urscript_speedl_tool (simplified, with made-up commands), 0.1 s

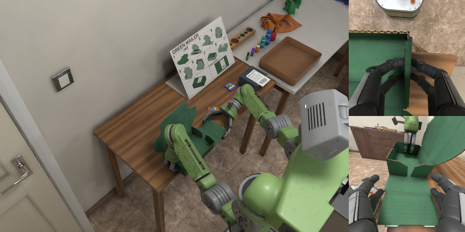R 205 1358 979, -67 31 -68, -74 -14 66, 112, tips 19 -67 147, 18 60 147, -18 63 147, -18 -63 147. L 8 1364 773, 0 100 0, -66 0 -75, 10, tips 18 13 145, 18 -12 142, -18 -12 143, -18 13 145. Base. Camera 2182, 0 79 61, 100 0 0

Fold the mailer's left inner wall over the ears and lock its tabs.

right: speedl(in_tool([-0.001, -0.021, -0.081, -0.05, -0.23, -0.23]), a=5)
right: rq_move(57)
right: set_thumb([0.000, 0.049, 0.002])
right: set_index([0.000, -0.032, 0.000])
right: set_middle([0.000, -0.021, 0.001])
right: set_ring([0.000, 0.021, 0.001])
left: speedl(in_tool([-0.002, 0.001, -0.096, 0.00, 0.00, 0.00]), a=5)
left: rq_move(207)
left: set_thumb([0.000, 0.098, 0.011])
left: set_index([0.000, -0.100, 0.021])
left: set_middle([0.000, -0.101, 0.012])
left: set_ring([0.000, 0.098, 0.011])
set_base([0.000, 0.000, 0.00])
